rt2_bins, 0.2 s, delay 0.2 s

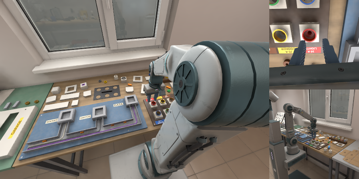R 345 -104 71, 0 0 -100, 0 100 0, 33. Base. Camera 0 125 549, 68 -22 -70, -31 -95 0

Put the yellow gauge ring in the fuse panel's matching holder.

0 158 151 129 128 126 128 179 128 128 128
